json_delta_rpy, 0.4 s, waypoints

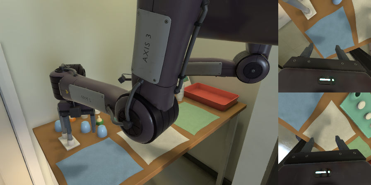R 407 -49 157, 0 0 -100, 68 -74 0, 74. L 467 209 164, 0 0 -100, -63 -78 0, 76. Base. Camera -71 437 556, 65 -63 -41, -70 -72 -1

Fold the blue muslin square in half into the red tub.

{"right": {"position": {"x": 3.6, "y": 52.8, "z": -1.4}, "rotation": {"roll": 0.1, "pitch": -0.1, "yaw": 14.5}, "grip": 0.65}, "left": {"position": {"x": -12.1, "y": 18.9, "z": -4.3}, "rotation": {"roll": -0.1, "pitch": 0.1, "yaw": -18.3}, "grip": 0.62}}
